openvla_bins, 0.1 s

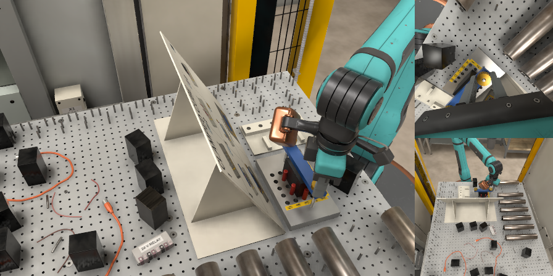R 225 93 777, 0 69 72, -28 69 -67, 30. Base. Camera 726, 0 -69 -72

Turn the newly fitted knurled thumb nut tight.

128 128 128 128 157 158 0 128 128 128
